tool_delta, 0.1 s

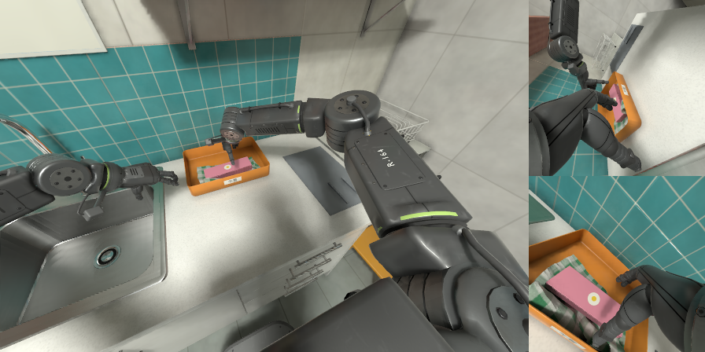R -132 417 535, 0 100 0, -38 0 92, 81, tips 13 -10 103, 20 89 104, 5 89 105, -8 33 55, -18 32 50. L -304 385 332, -11 93 34, -84 9 -53, 81, tips 12 10 103, 20 -89 104, 6 -89 105, -8 -34 56, -18 -33 50. Base. Camera 538, 0 70 71, 100 0 0

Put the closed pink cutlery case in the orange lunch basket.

R475448472501500500500t500499500i500500500m500500500r500500500l500500500 L500499500500500500500t500500500i500500500m500500500r500500500l500500500 B500500500
